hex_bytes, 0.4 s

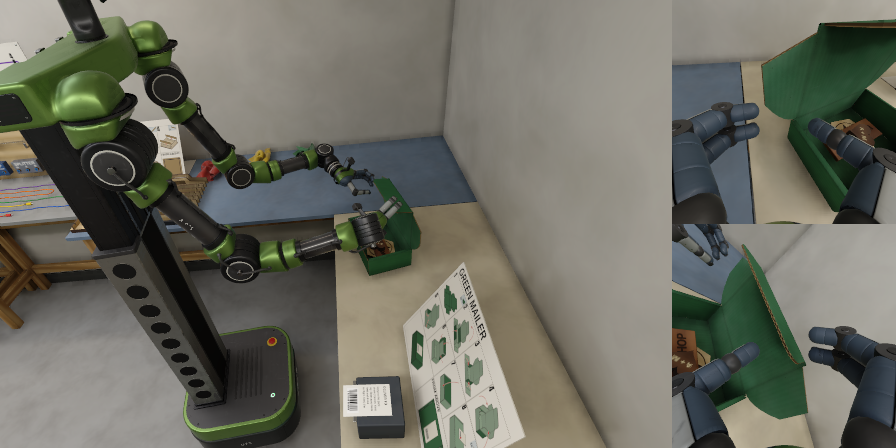R 100 751 969, 52 15 84, 54 -82 -19, 48, tips 0 -33 130, 12 32 131, -12 32 130. L 60 836 1216, 89 38 -27, -29 0 -96, 48, tips 0 33 130, 12 -32 131, -12 -32 131. Base. Camera 992, -6 63 77, 100 10 0

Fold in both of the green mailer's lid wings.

6647EE7A37976CBB5C9DD8008008008008008008008008008008008008008008009EA800800800800800800800800800800800800
